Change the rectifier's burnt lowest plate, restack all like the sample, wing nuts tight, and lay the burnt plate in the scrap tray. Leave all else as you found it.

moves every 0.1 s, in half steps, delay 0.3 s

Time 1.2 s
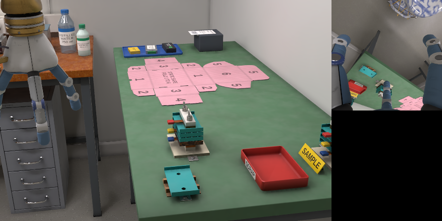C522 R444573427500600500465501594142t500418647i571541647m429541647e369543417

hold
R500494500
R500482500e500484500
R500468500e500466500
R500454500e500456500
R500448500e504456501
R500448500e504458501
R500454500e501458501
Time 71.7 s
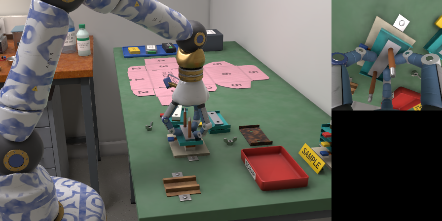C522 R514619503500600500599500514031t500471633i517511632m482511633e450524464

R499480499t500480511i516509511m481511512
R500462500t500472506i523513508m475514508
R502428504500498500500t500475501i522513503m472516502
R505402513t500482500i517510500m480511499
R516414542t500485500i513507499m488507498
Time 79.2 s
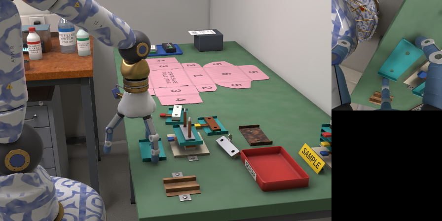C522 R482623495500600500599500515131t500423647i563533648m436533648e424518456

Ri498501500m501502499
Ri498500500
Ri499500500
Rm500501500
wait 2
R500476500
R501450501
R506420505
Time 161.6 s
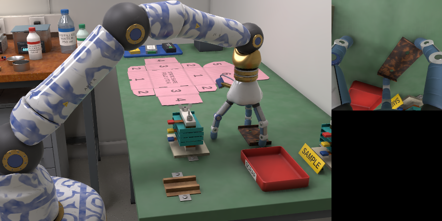C522 R549623512501600500599499513123t500423646i558532648m443531648e479545473

R499502499
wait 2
R499484499
R500464494500502503500
R502444472501506501500
R504442446500512500500
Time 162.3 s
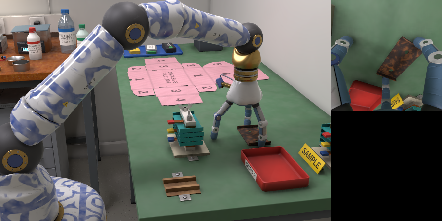C522 R549623512501600500599499513122t500423646i558530649m443530649e479544473

R505462422500516500500
R505490406500520500500
R505506398500522500500
R505508398499522501500
R507508402499520501500
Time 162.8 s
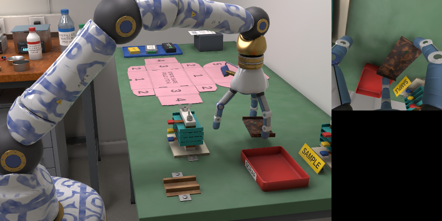C522 R550612500500600501600500504122t500423646i558530649m443529649e476540468

R505508406500520500500
R503508423500516500500
R503504448500512500500
R503502473
R501500490
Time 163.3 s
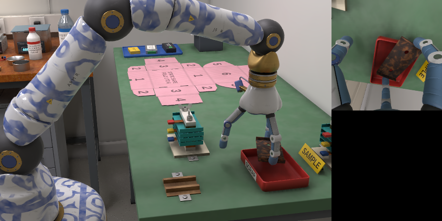C522 R551615474500600501599500486122t500423646i558530649m443529649e473536458

R500500500497500500500
hold
hold
R500504494500496500500
R498510490500494500500
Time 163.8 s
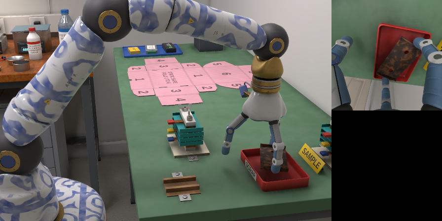C522 R552615469500600500598500482122t500423646i558530649m443529649e473536455

R498522493
R500530497
R500530500
R499522499501500499500
R499512499
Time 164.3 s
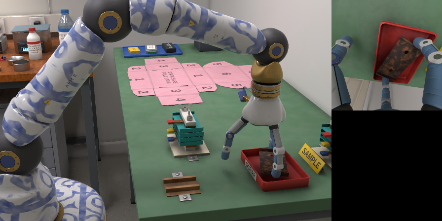C522 R552618468500600500599500485122t500423646i558530649m443529649e473536455

hold
hold
Ri505503500m495503500
Rm494504500
Ri506503499m493505499
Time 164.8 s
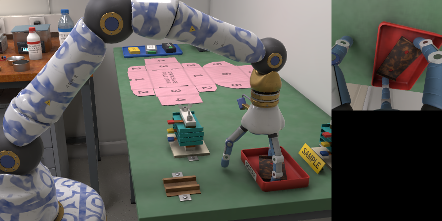C522 R552622468500600500599500485122t500423646i558530649m443529649e474536455

Ri503501499m493505498
Ri499500500m496503499
Ri498500499m501501499
Rm503499500
Ri499501499m503499500
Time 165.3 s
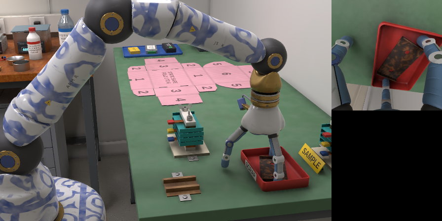C522 R552622468500600500599500485132t500423646i564533648m435535648e474536455

hold
Ri500502499m501501499
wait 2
R500480500
R500460500
R497438500
R493424499
R479406496
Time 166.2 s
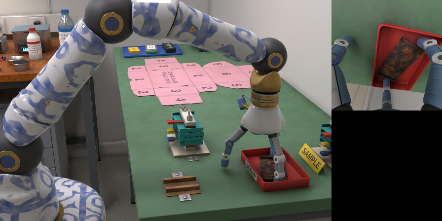C522 R552621468500600500599500484130t500423646i562535647m438535647e474536455

R466396495
R460408496
R467434497
R480466498
R493488499
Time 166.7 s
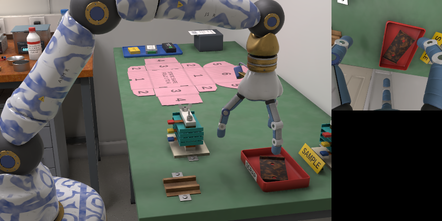C522 R548600467501600500599499484130t500423646i562535647m438535647e466531455

hold
hold
hold
hold
hold
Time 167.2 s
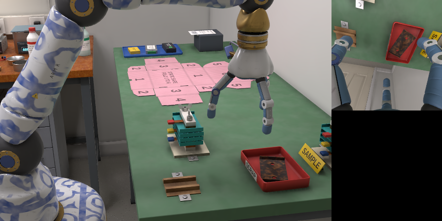C522 R543591467500600500599500485130t500423646i562535647m438535647e462528454

hold
hold
hold
hold
hold
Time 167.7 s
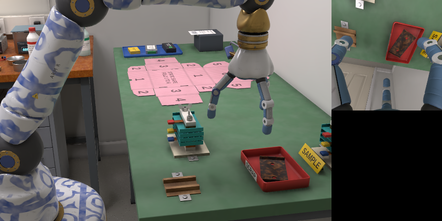C522 R543591467500600500599500484130t500423646i562535647m438535647e462528454

hold
hold
hold
hold
hold
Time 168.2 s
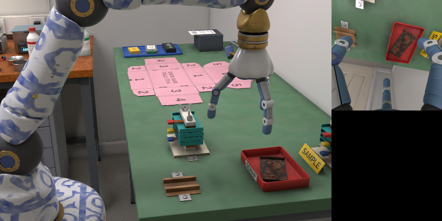C522 R543591467500600500599500484130t500423646i562535647m438535647e462528454

done
